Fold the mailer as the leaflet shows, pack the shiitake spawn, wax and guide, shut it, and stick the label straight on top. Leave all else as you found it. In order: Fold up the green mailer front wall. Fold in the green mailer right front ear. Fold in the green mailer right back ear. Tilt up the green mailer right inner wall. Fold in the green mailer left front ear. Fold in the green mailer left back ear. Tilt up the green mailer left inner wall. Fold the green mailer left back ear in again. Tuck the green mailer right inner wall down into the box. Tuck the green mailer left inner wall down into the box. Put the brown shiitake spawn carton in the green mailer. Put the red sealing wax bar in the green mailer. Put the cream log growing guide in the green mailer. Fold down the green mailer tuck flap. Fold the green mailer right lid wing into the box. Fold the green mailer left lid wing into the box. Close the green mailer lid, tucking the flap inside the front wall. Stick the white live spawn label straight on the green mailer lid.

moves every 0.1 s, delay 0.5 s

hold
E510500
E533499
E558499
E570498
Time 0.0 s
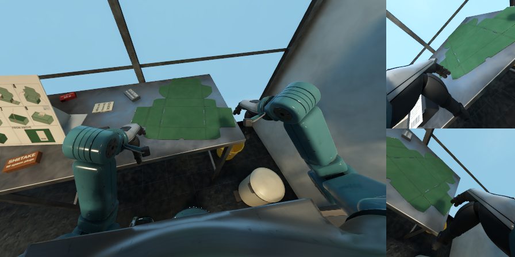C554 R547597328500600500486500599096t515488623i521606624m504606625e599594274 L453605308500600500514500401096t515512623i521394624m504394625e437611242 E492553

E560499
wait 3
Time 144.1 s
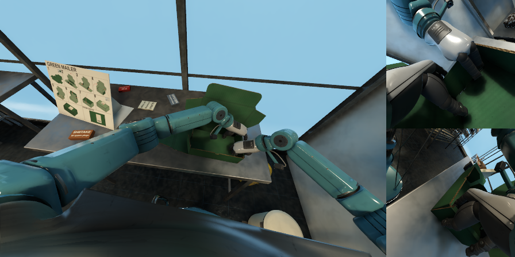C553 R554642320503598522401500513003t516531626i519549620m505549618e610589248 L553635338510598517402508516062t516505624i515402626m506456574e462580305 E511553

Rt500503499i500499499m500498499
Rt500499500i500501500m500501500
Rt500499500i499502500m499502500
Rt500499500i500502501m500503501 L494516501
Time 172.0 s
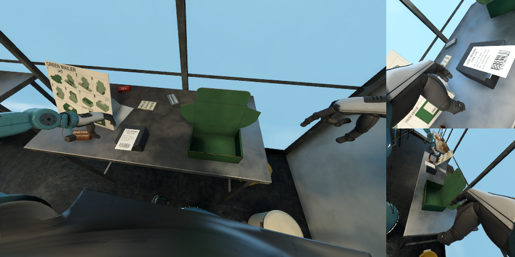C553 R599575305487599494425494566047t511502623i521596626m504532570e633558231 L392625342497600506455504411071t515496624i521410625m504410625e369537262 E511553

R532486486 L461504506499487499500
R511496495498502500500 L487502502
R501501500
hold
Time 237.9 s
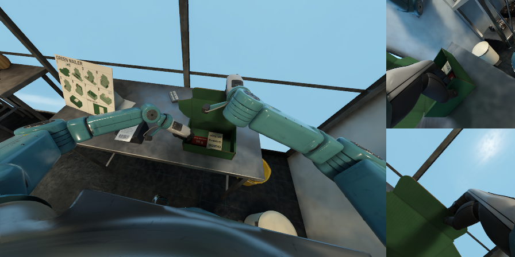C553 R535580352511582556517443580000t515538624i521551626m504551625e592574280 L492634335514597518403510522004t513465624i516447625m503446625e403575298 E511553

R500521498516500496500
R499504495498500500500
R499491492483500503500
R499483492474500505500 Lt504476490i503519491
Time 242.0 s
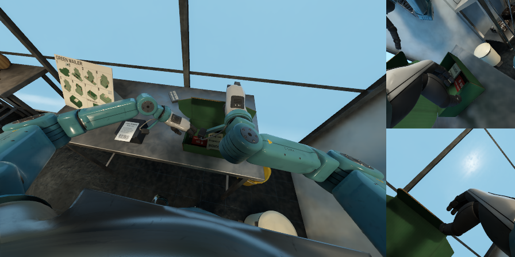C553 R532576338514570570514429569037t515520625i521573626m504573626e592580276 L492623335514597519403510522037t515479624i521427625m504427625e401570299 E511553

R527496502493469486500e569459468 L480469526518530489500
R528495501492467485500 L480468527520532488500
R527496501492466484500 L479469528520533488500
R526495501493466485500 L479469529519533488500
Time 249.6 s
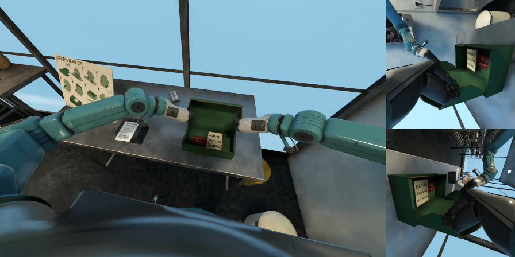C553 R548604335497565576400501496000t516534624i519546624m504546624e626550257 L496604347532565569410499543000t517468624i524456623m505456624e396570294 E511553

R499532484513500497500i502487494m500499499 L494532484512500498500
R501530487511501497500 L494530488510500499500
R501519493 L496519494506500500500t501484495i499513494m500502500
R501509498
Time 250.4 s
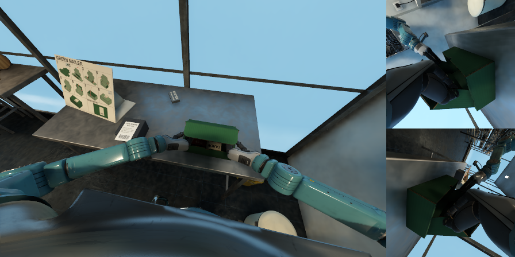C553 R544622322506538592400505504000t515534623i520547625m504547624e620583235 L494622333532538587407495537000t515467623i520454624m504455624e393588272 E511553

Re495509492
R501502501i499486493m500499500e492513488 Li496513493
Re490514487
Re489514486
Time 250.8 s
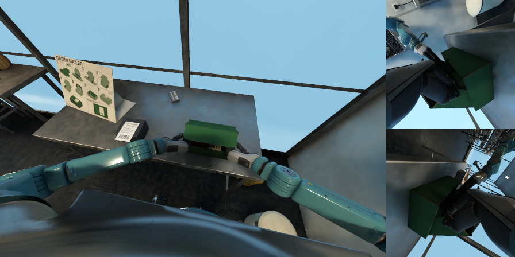C553 R545623322506537593400506504000t515534623i520547625m504547624e619584233 L494623333532537587407494536000t516468624i523455624m504455625e393589270 E511553

Re487513487
Re486514487
Re485514487
Re484515487
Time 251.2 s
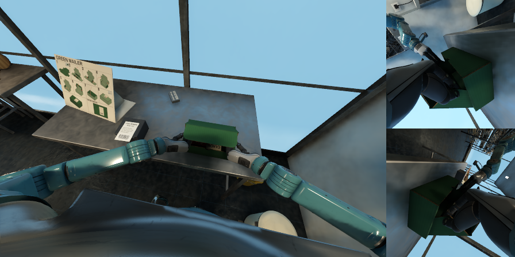C553 R545622322506537593400505504000t515534623i521547625m504547624e617587230 L494623333532537587407494536000t516468624i522455624m504455625e393589270 E511553

Re481515486
Re483513488
hold
hold
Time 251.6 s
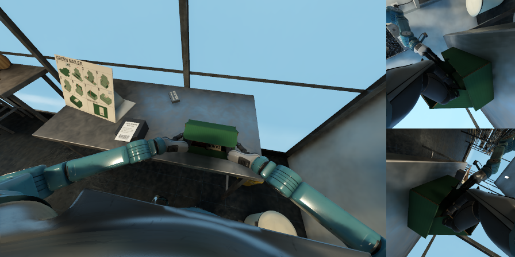C553 R545622322506537593400505505000t516534623i522547624m504547624e612593224 L494623333532537587407494536000t516468624i521454624m504455625e393589270 E511553

hold
R500502500t501510497i498492497m500499500
R500502498t500502500i500499500m500499500
R500499491t500499500i500501500m500501500 Li497514493m500501500
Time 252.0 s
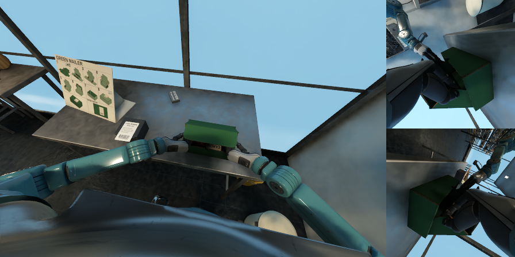C553 R545622322506537593400505505000t516534623i522547624m504547624e606599219 L494623333532537587407494536000t516468624i521454624m504455625e393589270 E511553

R501495482t500499500i500502500m500502500
R505490474t500499499i500503500m500503500
R513488470t500498500i501506501m500503500e513484471 Li497515492m500503498
R529489475500500500500t500493500i501510499m500511500e528469475
R543490482498500501500t499488501i499512496m500515500e542453486 Lt501488496i497516492m501506497
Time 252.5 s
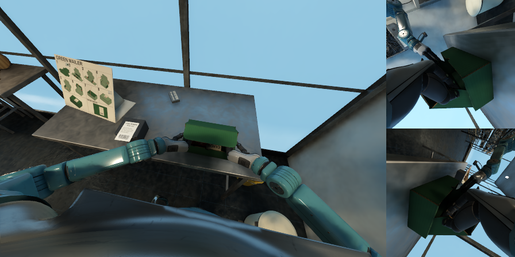C553 R545622321506537593400505505000t516533624i522547625m504547625e605599218 L494623333532537587407494536000t516468624i521455624m504455625e393589270 E511553

R542486488491499504500t499484501i497517494m501517497e548444501 Lt501488495i498514494m502509495
R533480492484499508500t500482501i496514492m502514494 Li498517493
R522476497481498510500t500482500i495514493m503504492
R515476498480498511500t500482499i493510495m504495493 Lt500492497
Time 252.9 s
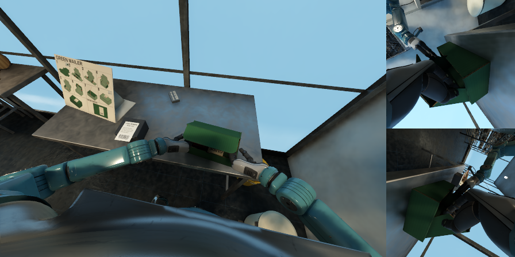C553 R547618310506538592400505504012t516531624i524559628m504557627e608596208 L495623332533537587407495537000t516464623i522451625m503451626e394589270 E511553

R514475498479498513500t500482499i491509499m503490496
R512473497479498514500i491502502
R508469497480497515500t500495500i491498503m502473503 Lm500514493
R493472498479497516500t500501500i499495504m499487504 Lt499488495i494515494m500507496
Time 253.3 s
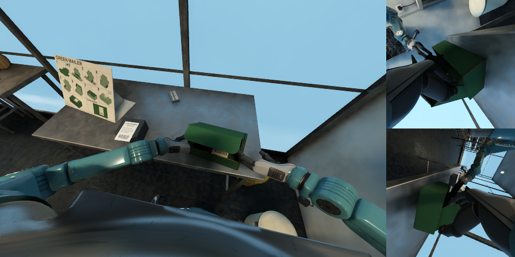C553 R560612306500553585400496503074t515512625i525596622m503607625e624576208 L497621331534537586408497538000t517459621i525445627m504447628e394590270 E511553

R483478502478501514500t500504500i504494504m499496506 Lt501486495i494510496
R468484503480505509500t500503500m499500505
R454489504482508504500
R448494506484509502500i501498501
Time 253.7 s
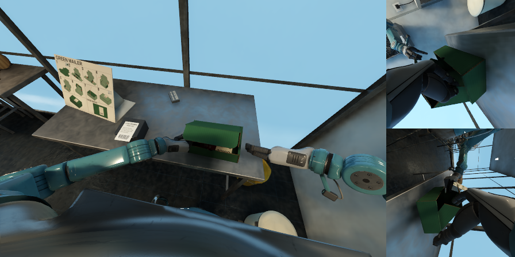C553 R565603305490576565402482506096t515492624i517606620m505604619e633557217 L494622332532537587407495537000t517462622i526449626m505450627e393589270 E511553

R448498508487508501500
R450504508490506501500
R452508508491504502500
R453510508492502502500
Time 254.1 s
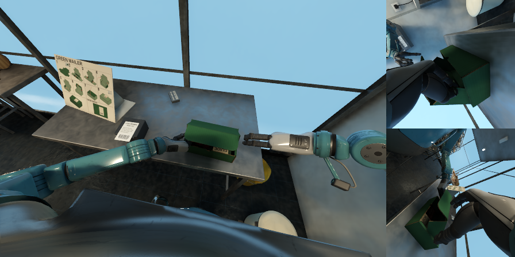C553 R555595304479589540406470518088t515496624i520599625m504598625e632561225 L494623333532537587407494536000t516462622i521449626m504450627e393589270 E511553

R454511509493502502500 Lt502486495
R458512509494502502500
R464514508496501501500
R477519506500501500500
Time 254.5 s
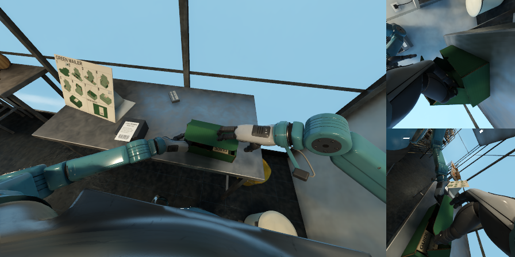C553 R533596306481595525409473532087t515496624i521598626m504598625e621576246 L494623333532537587407494536000t516462622i521449626m504450627e393589270 E511553

R491522505503501500500
R499515503503500500500
Lt502486494i499510496m500507497
hold
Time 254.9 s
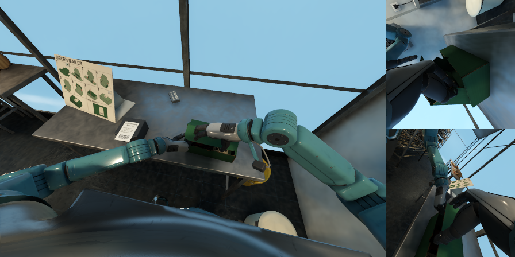C553 R514601310479597515411475538087t515496624i521598626m504598625e605585260 L494623333532537587407494536000t515462622i521449626m504450627e393589270 E511553

R500501500
hold
Le503504494
Lt502486494i499511496m502506497e505509488
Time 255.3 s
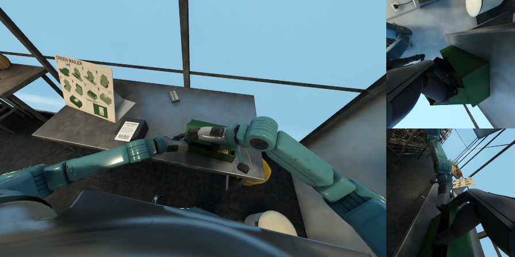C553 R509608312480596518411474537087t515496624i521598626m504598625e600590261 L494623333532537587407494536000t515462622i521449626m504450627e393589270 E511553

Le507512486
Le507513485
Le509514484
Le511515482
Le513515481
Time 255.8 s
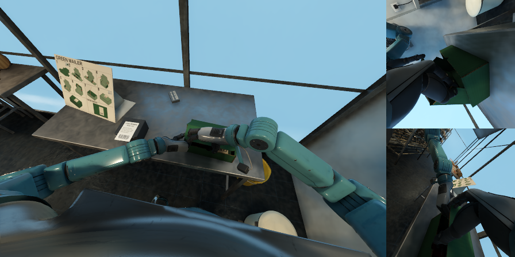C553 R510608312480596518411474537087t515496624i521598626m504598625e600590260 L494623333532537587407494536000t515461622i521448626m503449627e393590269 E511553

Le511511485
hold
hold
Lt501485494i500511496
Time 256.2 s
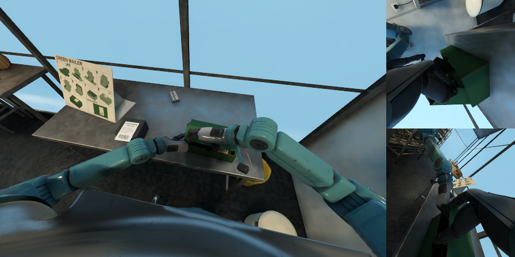C553 R510608312480596518411474537087t515496624i521598626m504598625e600590260 L494623333532538587407494537000t515461622i520449626m504449627e396595263 E511553

hold
Lt501489496i499509497m500505498
Lt500496499i499503499m500502499
L499500498t500501500i499499500m500499500
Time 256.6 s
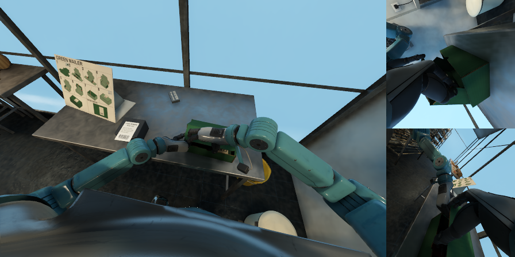C553 R510608312480596518411474537087t515496624i521598626m504598625e600590260 L494623333532537587407494537000t515461622i520449626m504449627e400599258 E511553

L497497491t500501500i499499500m500498500
L493493484t500501500i499498501m500498500
L486489479t500501500i500495501m500497500
L477488478t500506500i500489501m501493499
L466491491t500513501i500483498m500486499
L461495507497500500500t500519502i500483498m500485499
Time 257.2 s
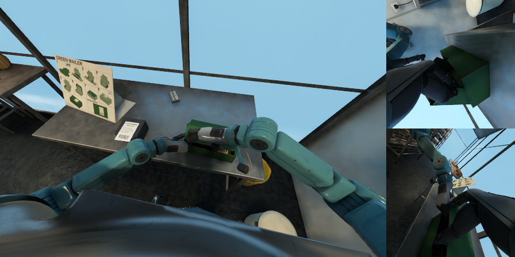C553 R509608312480596518411474537087t515496624i521598626m504598625e600590260 L494623332532538587407494536000t515463622i521448626m504448627e400599257 E511553

L471496524490500500500t500521502i500483499m500484499e474462532
L486495537483500501500t500520501i500485500m500482499e491475545
L500493547477500502500t500519500i500484500m500481499e510492552
L509492552473500502500t500518500i500483500m500481500
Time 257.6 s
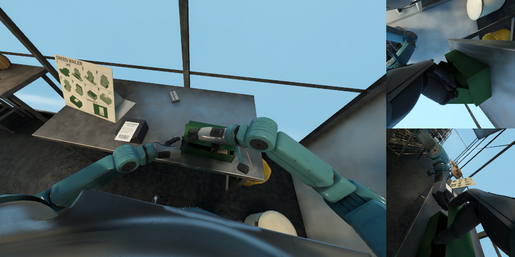C553 R510608312480596518411474537087t515496624i521598626m504598625e600590260 L486619324532538587407494536010t515467622i521441627m504443627e393595250 E511553

L516491553471500502500t500518499i500483500m500482500
L519491552470500502500i500486500m500484500
Rm501500499 L526494545474499503500i500491499
L534498535478498504500
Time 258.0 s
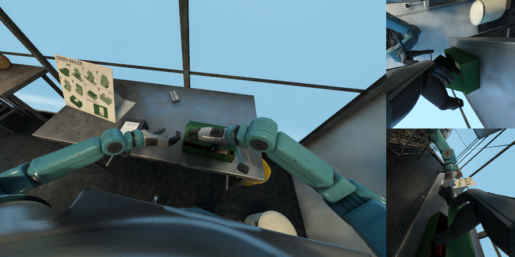C553 R510608312480596518411474537087t515496624i521598626m504598625e600590260 L476617335531553579407499537056t515491624i521419626m504421626e382580262 E511553

L544504522482497506500
L551508513486496507500t500499501
Rm500500501 L553511508489495507500
Rm499500501 L552511507490495507500
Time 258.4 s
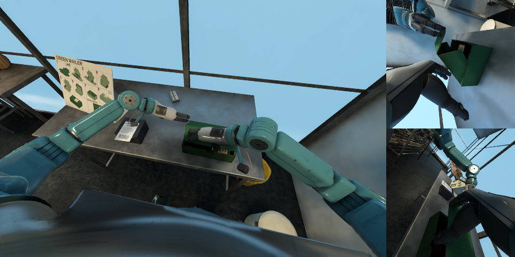C553 R510608312480596518411474537087t515496624i521598626m504598625e600590260 L482615356529582549407513534096t515511623i521398625m504398626e398582287 E511553

L546514504491496506500
L538518500494497504500
L528523496497498502500
L519525493
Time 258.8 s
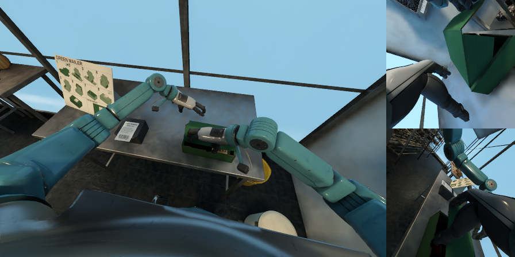C553 R510608312480596518411474537087t515496624i521598626m505598624e600590260 L502618364520594528405513527096t515512623i521396625m504396626e423579305 E511553

L511523490
Rm500499500 L505518489
L501510493
hold
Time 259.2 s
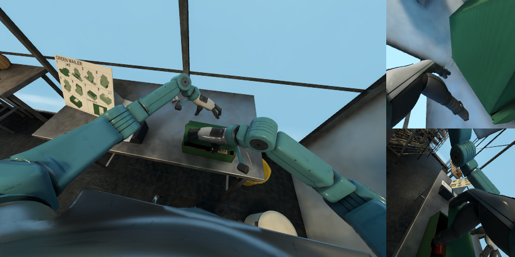C553 R509608312480596518411474537087t515496624i521598626m504598625e600590260 L520625365512598517403508521096t515511623i521396625m504396625e446575310 E511553

L500500500
Rm499499500
hold
hold
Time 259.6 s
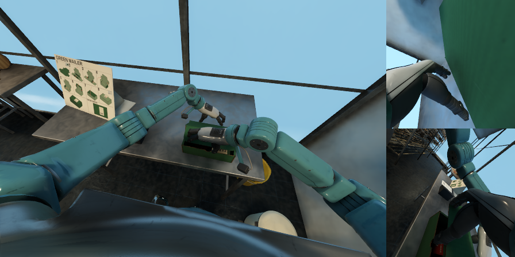C553 R510608312480596518411474537087t515496624i521598626m504598625e600590260 L525633360511598517402508521096t515511623i521396625m504396625e451578308 E511553

R500509500511501497500 L497500497500498500500
R500518499522502494500 L493500494500497500500
R500521500523501492500 L493500494
R501519503518500489500m501499501 L496500497500499500500
R501513506509499483500 Lt502500500
R500506507501499476500 L499501499
R498499508496501473500 Li501501500
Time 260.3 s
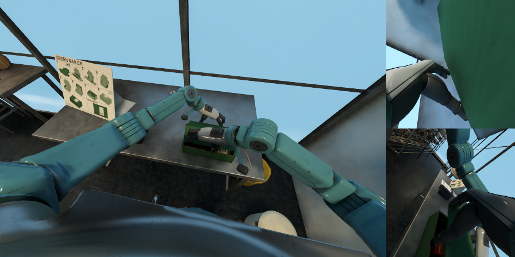C553 R509609312481595524411473536087t515496624i521598626m504598625e600591259 L524634360511598517402508519096t515511623i521396625m504396625e449580307 E511553

R497495507492503472500 Lt503501500
R496493506489503473500m499498500
R496493507487502474500 Li501499500
R495492509486500474500e457471538 Lt503501499
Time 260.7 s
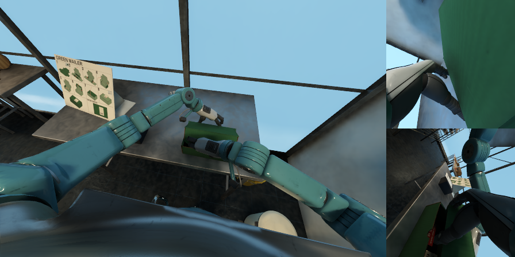C553 R510616314496587548406480529088t515496624i521598626m504599625e597595254 L522634359511598517402508517096t514510623i520396625m504396625e446581306 E511553

R495492511484497476500e463460539 Lt503502499
R497492512484494480500e473455534 Lt503502499i501500500
R500494513484490485500e481459525 Lt505502499
R503497514486485495500m498501501e495474513 Lt504503499
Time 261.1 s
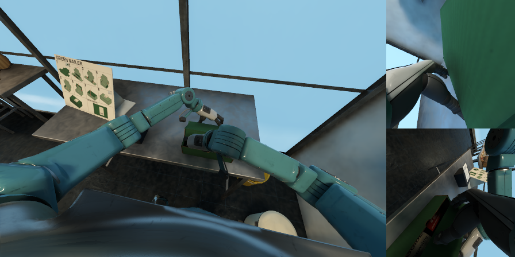C553 R510615316532586540407520530087t515496624i521598626m505598625e582590272 L522634359511598517402508517096t514509624i521397625m504396625e446581306 E511553

R506500513488482505500 Lt503504498i501501500
R510503511492482514500m498502500
R510505509496485519500m498502500
R506504505499491514500
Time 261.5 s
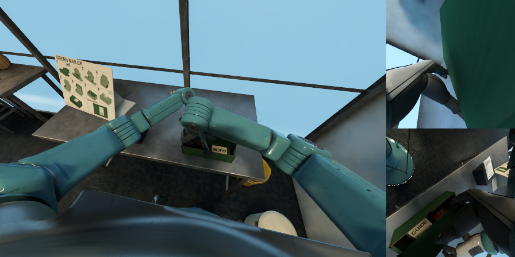C553 R509611320559577525419556517086t515496624i521598626m505596625e567575288 L522634358511598517402508517096t515511623i521395625m504396625e446581306 E511553

R502502502500497506500m498502500
hold
hold
Rm499500500 Li500501500
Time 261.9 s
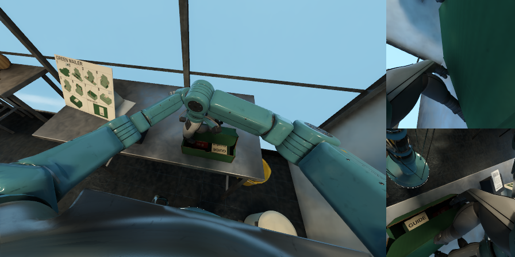C553 R511611325550583526417554487087t515495624i521598626m504597626e570569290 L522634359511598517402508517096t516513621i521397625m504396625e446581306 E511553

R499503499499501501500 Li500502501
R497511497497501501500t501502501 Lt502500500i500503501
R497519495495501501500 Li500504501
R497522495493501501500t502503501m499499500 Li500504501
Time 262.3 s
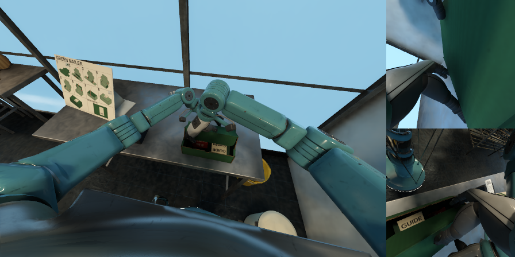C553 R512612326537588529412543479088t515495624i521598626m504599626e576572288 L522634359511598517402508518096t515514621i522397625m504396625e446581306 E511553

R498518494493499505500i500501500m499500500 Li499503500
R500510492495494512500t501506501i500498500m500499500 Li499503500
R502504491498492520500t500509502i500496501m500497500
R502501493500495526500 Li500495500
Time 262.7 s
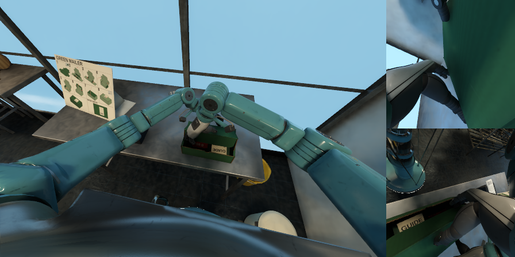C553 R512615325537589526412543478089t514494624i521598626m504599625e576572288 L522634359511598517402508518096t515514620i522399626m504396625e446581306 E511553

R502502495500501527500t499509501i500497500 Li501493499
R500509497497507524500t499500500i500503499m500501500
R499515498495509518500t500499499 Li500497499
R499516499496506511500t501498499
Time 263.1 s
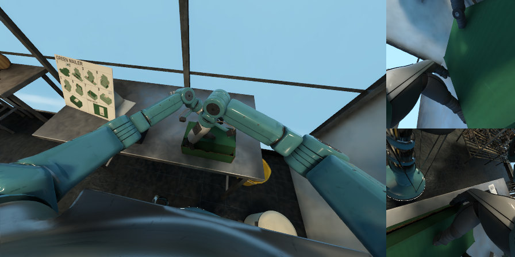C553 R511621322526594520410531470090t516494624i521597626m504600625e577576285 L522634359511598517402508518096t515514620i521404626m504396625e446581306 E511553

R499512499498503505500
R499506499
Rt503502501
R500503499
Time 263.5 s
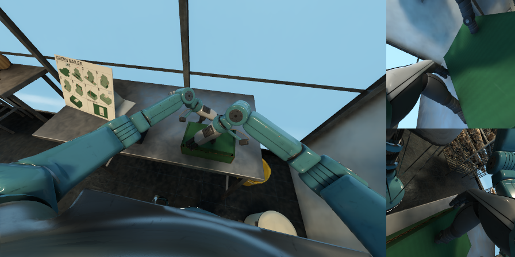C553 R510624320493598519404499473085t514496625i521595626m504597625e587585275 L522634358511598517402508518096t515515620i521397625m504396625e446581306 E511553

Rt504503501 Lt501499500
R500498499t505503501 L501494501
R500487500t505504501 L501478505
R500476500 L502464508t500499501e496484511
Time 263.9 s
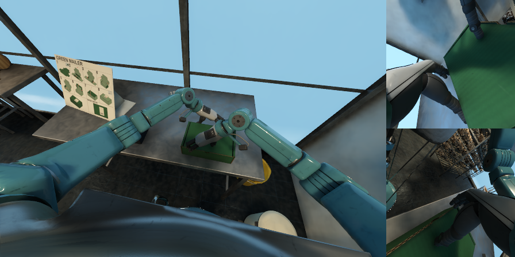C553 R510627320488598517403493477089t513493623i521598625m504598625e588589271 L522634358511598517402508518096t516515620i521396624m504396625e446581306 E511553

R500471500t499500500 L502459509t499497503
R500475500t498499500 L501466508t499497503
R500486500 L500482504
L500495501
hold
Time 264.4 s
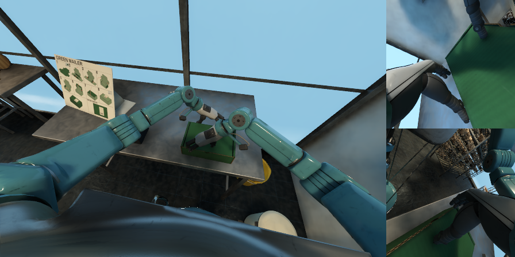C553 R510625320488598517403492477087t517496624i521598625m504598625e588588271 L523630359511598517402508518096t516514620i521396624m504396625e445580307 E511553

hold
R525500514497506501500t500504500i500496500m500496500 Lt500497501i500508501m500504500
R549499529495511501500t500510500i500490500m500490500 Lt500491501i500513501m500510500
R560498535494513502500t500511500i500488500m500488500 Lt500486501i500513501m500512500
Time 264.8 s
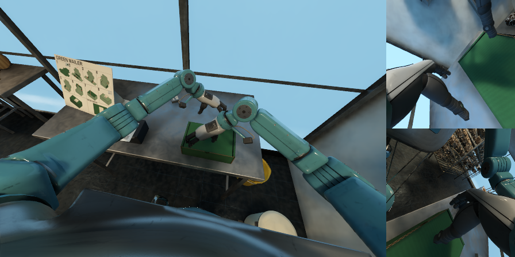C553 R510615319488598517403492477087t516496625i521598625m504598625e590585274 L523616362511598517402508517096t515511624i521396624m504396625e445574311 E511553

R559497534494513502500t500510500i500489500m500488500 Li500511500m500512500
R559497534494513501500t499510500i500489500m500488500 Lt499491500i500511500m500512500
R559498534494513501500t499510500i500490500m500490500 Lt500490500i500510500m500512500
R559498535493514501500t500509500i500495500m500495500 Lt500490500i500511500m500512500
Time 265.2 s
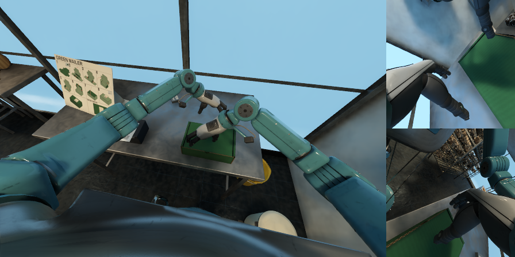C553 R514615322488598515402491481085t515497625i521597625m504597625e592584273 L523616362511598517402508517096t515510624i521398625m504397625e445574311 E511553

R555498532494513501500t500502500i500497500m500497500 Lt500491500i500511500m500512500
R533498519497508501500t500503500 Lt500491500i500506500m500511500
R511500506t500504499i500495499m500497499 Lt500491500i500506500m500506500
R500500501500500499500t500502500i500499500m500499500 Lt500494500i500502500m500501500
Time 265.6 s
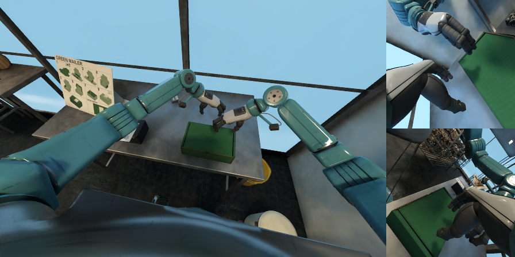C553 R539614336487599508401487501057t515510625i521582626m504582625e599579272 L523616362511598517402508517068t515496625i521415626m504412626e445574311 E511553

R499500500 Lt501491498i500510498m500505499
Rt500499500 Lt500498500i500502500m500502500 B499501500
Lt500493498i500504499m500503499 B492505498
Lt499500500i500497500m500499500 B479511495
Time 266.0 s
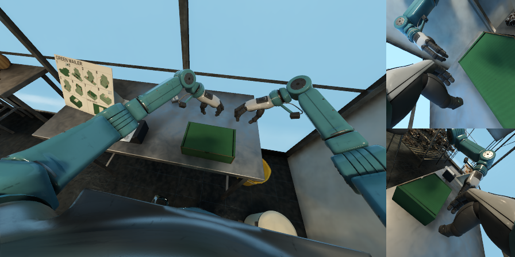C553 R561613348485599502403485519044t515516625i521576626m504576625e600573276 L523616362511598517402508517042t515484625i521427626m504427626e445574311 E511553

B469516492
Li500497501 B468517492
B477513495
hold
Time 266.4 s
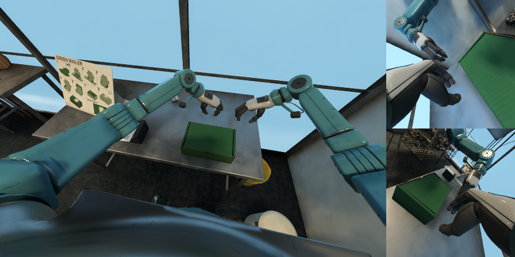C553 R561613349486599502403486519041t515519625i521574625m504575625e600572276 L523616362511598517402508517027t516476624i521434625m504432625e445574311 E511553

hold
hold
hold
hold
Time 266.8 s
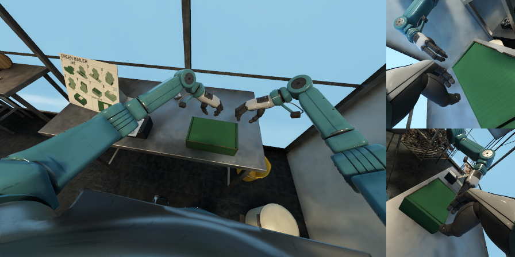C553 R561613349486599503403486519041t515518624i521575626m504575625e600573278 L523616362511598517402508517028t515475624i521432625m504431625e445574312 E511553

hold
hold
hold
hold
